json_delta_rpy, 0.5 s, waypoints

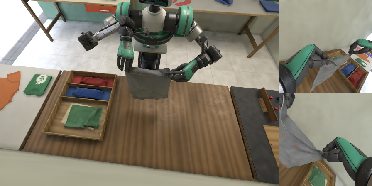R 473 -110 444, 34 -13 -93, 92 26 30, 0, tips 16 44 124, 23 52 126, 6 47 125, -13 47 122, -28 49 109. L 475 110 447, -12 -82 -56, -96 24 -14, 0, tips 13 -44 125, 21 -53 127, 9 -53 128, -12 -47 122, -27 -49 110. Base. Camera 888 -2 962, -48 -5 -88, -11 99 1

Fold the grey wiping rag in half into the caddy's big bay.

{"right": {"position": {"x": -0.2, "y": -0.8, "z": 0.1}, "thumb": {"thumb_x": 2.8, "thumb_y": 31.5, "thumb_z": -16.5}, "index": {"index_x": -4.3, "index_y": -19.7, "index_z": -9.2}, "middle": {"middle_x": -0.7, "middle_y": -9.5, "middle_z": -5.2}, "ring": {"ring_x": 0.0, "ring_y": -0.1, "ring_z": 0.0}, "little": {"little_x": 0.5, "little_y": 0.5, "little_z": -0.1}}, "left": {"position": {"x": -0.2, "y": -0.7, "z": 0.3}, "thumb": {"thumb_x": 6.0, "thumb_y": -36.6, "thumb_z": -17.9}, "index": {"index_x": -2.3, "index_y": 21.6, "index_z": -10.4}, "middle": {"middle_x": -4.1, "middle_y": 14.8, "middle_z": -8.1}, "ring": {"ring_x": 0.0, "ring_y": -0.5, "ring_z": 0.0}}, "base": {"forward": -1.0, "left": -141.1, "turn_left": 0.0}}
